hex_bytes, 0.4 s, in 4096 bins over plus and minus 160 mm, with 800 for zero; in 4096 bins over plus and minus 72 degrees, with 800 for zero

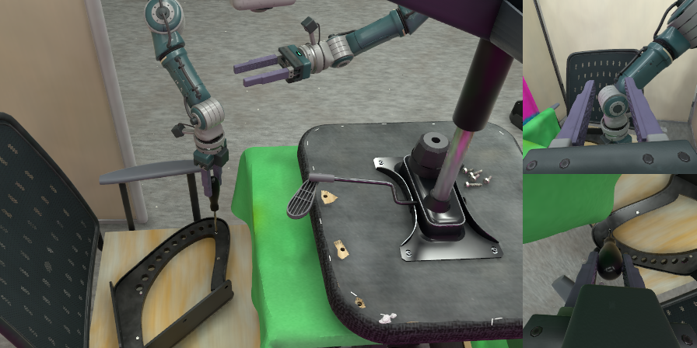R -104 956 881, 0 100 0, -50 0 -86, 32. L -26 652 918, -90 -2 -43, -43 0 91, 40. Camera 1623, 1 72 70, 100 -2 0

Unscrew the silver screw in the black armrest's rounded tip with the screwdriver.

7F280B8007FC7FF832FF38008008008008008007FB
